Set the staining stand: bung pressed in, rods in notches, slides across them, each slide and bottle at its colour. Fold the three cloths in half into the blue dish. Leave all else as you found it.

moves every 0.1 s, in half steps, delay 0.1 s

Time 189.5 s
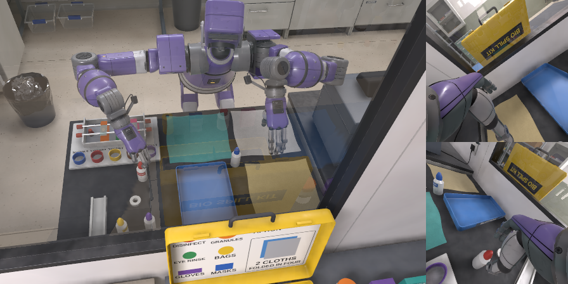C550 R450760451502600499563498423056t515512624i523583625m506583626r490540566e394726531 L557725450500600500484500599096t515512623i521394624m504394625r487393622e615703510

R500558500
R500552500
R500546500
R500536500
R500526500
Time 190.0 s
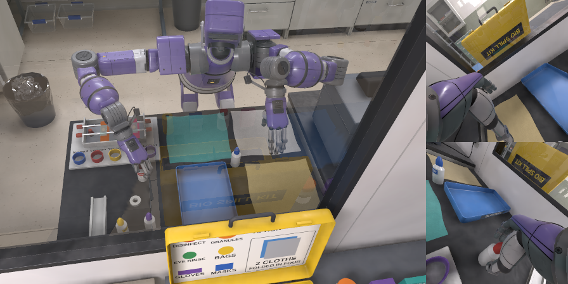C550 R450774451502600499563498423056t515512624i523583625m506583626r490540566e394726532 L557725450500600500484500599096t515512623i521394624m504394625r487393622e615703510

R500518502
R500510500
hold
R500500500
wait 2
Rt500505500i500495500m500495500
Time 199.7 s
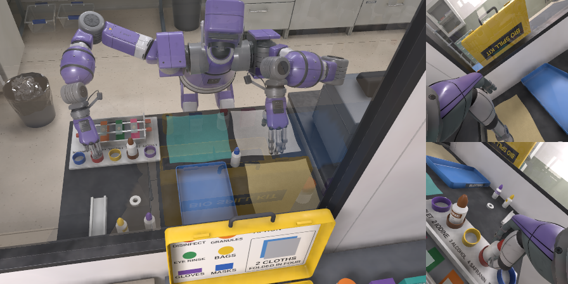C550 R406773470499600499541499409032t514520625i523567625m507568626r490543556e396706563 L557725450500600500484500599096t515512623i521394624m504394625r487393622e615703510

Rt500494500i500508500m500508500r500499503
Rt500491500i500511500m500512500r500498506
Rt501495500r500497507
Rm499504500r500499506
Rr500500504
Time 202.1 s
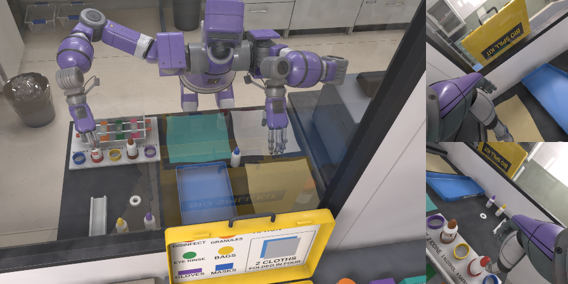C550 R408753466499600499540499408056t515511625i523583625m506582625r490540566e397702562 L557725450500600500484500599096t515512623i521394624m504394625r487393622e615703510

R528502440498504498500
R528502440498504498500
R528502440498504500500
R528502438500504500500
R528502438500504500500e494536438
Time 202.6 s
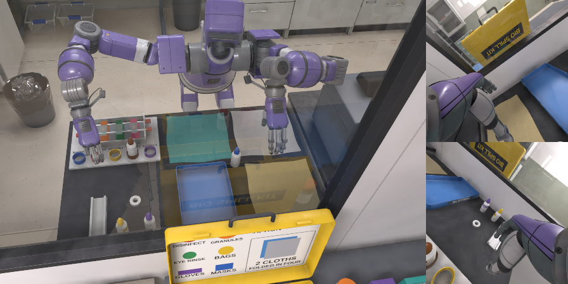C550 R415753450500600499536499407056t515511625i523583625m506582625r490540566e395706548 L557725450500600500484500599096t515512623i521394624m504394625r487393622e615703510

R528502442498504500500
R524502452e496562444
R514500464498502500500e500542458
R510500470498504500500e506500472
R514498470e512464476
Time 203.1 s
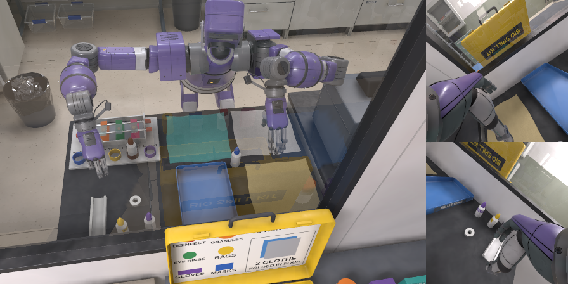C550 R421754438500600499534499406056t515511625i523583625m506582625r490540566e394718533 L557725450500600500484500599096t515512623i521394624m504394625r487393622e615703510

R520498458500502500500e520444468
R524500446500502500500e530434454
R528504440498504500500e536440448
R528502438498504498500
R528502440498504498500
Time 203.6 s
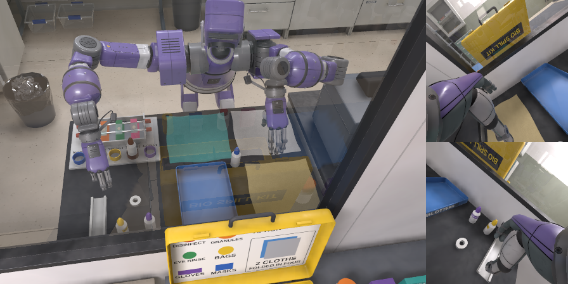C550 R427754426500600499531499405056t515511625i523583625m506582625r490540566e401704523 L557725450500600500484500599096t515512623i521394624m504394625r487393622e615703510

R526502440498504500500
R526502440498504500500
R526500438498504500500
R528500438498504500500
R528502438498504500500
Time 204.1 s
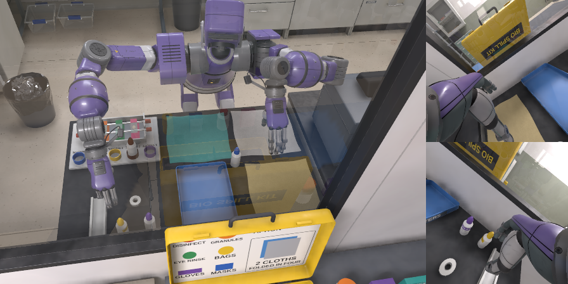C550 R434754410500600498528498404056t515511625i523583625m506582625r490540566e411698508 L557725450500600500484500599096t515512623i521394624m504394625r487393622e615703510

R526504442498506500500
R526506444
R520518454
R512534470498502500500
R506550484
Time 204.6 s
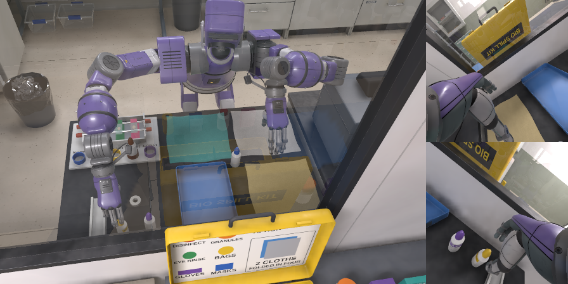C550 R440757396500600498525498403056t515511625i523583625m506582625r490540566e423700494 L557725450500600500484500599096t515512623i521394624m504394625r487393622e615703510

R502558494
R500560500500500500500
R498554500
R500544500
R500538500
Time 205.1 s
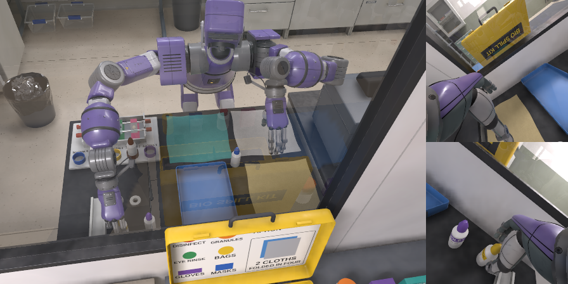C550 R441771395500600498524498403056t515511625i523583625m506582625r490540566e423705491 L557725450500600500484500599096t515512623i521394624m504394625r487393622e615703510

R500528500
R500518500
R500510502
hold
R500500500
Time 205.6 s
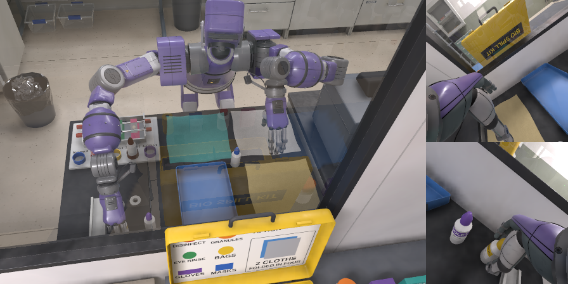C550 R441777395500600497524497403056t515511625i523583625m506582625r490540566e423708490 L557725450500600500484500599096t515512623i521394624m504394625r487393622e615703510

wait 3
Rt500505500i500495500m500495500
hold
Rt500505500i500495500m500495500
Rt500504500i500495500m500495500
Rt500504500i500495500m500496500
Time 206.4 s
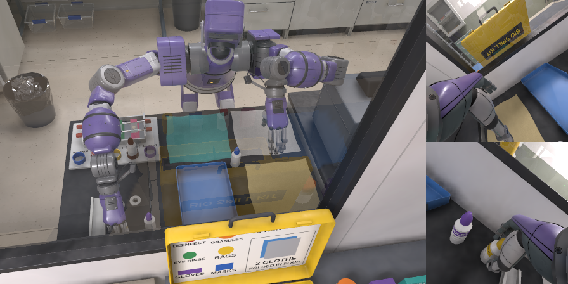C550 R441777395500600497524497403046t515516625i523577625m506577625r490540566e423708490 L557725450500600500484500599096t515512623i521394624m504394625r487393622e615703510

Rt500504500i500495500m500496500
Rt500505500i500495500m500496500
Rt500505500i500495500m500496500
Rt500505500i500495500m500496501
Rt500505500i500495500m500496501
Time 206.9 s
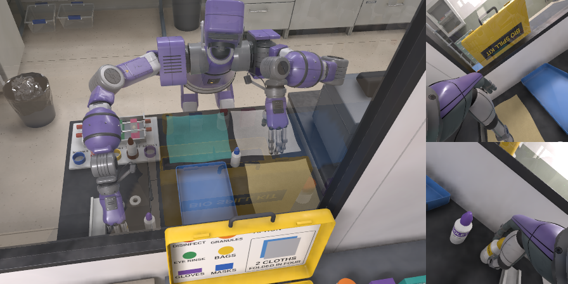C550 R441777395500600497524497403032t515522625i523569626m506570625r490540566e423708490 L557725450500600500484500599096t515512623i521394624m504394625r487393622e615703510

Rt500500499i500499500m500495500
Rt500503499i500498499m500498499
Rt500508498i500496499m500498499
Rt500513498i500495499m500497499r500500497
Rt501515497i499493499m500494498
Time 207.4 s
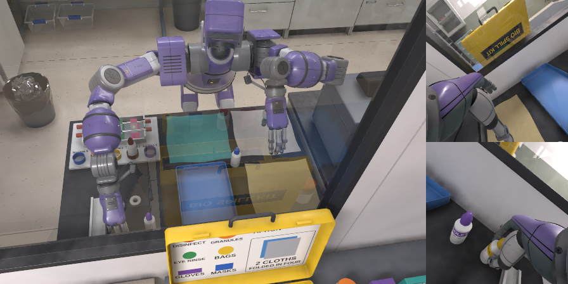C550 R441777395500600497524497403029t515523624i524567625m506568626r490540566e423708490 L557725450500600500484500599096t515512623i521394624m504394625r487393622e615703510

Rr500500497
Rr500500497
Ri499493498
Rr500500497
hold
Rr500501497
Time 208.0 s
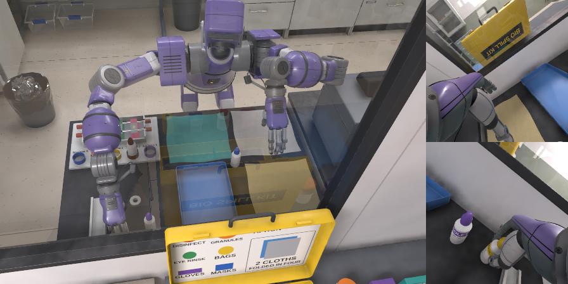C550 R441777395500600497524497403028t515524624i524567626m506567626r490540560e423708490 L557725450500600500484500599096t515512623i521394624m504394625r487393622e615703510

hold
hold
Rr500501498
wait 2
R500494500
R500488500
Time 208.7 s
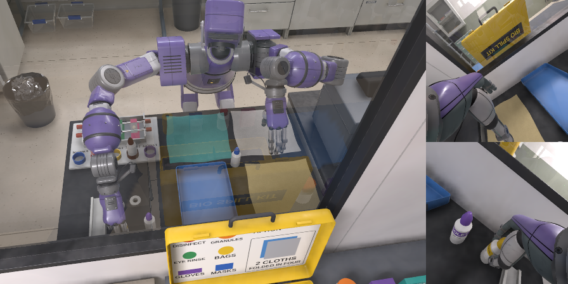C550 R441777395500600497524497403028t515524624i524567626m506567626r490542556e423708490 L557725450500600500484500599096t515512623i521394624m504394625r487393622e615703510

R500480500
R500474500
R500466500
R500460500e504478506
R498458506
